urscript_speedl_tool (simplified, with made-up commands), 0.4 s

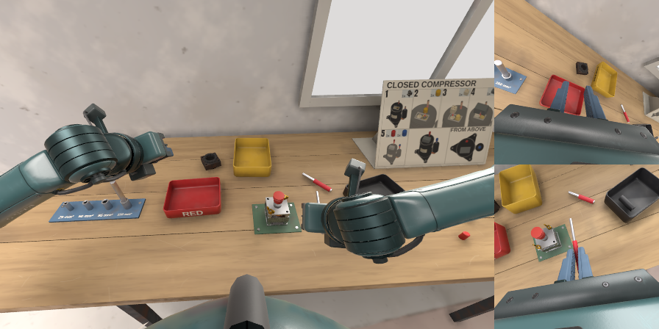R 161 387 262, 9 80 59, 99 -3 -11, 8. L -199 308 372, 7 64 76, 93 -32 19, 30. Base. Head 0 42. Camera 524, 0 67 74, 100 0 0

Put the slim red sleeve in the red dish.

right: speedl(in_tool([0.054, -0.108, -0.004, 0.38, 0.10, -0.60]), a=5)
right: rq_move(255)
left: speedl(in_tool([0.000, 0.027, -0.002, -0.33, -0.26, -0.45]), a=5)
left: rq_move(186)
set_base([0.000, 0.000, 0.000])
set_head([0.00, 0.00])
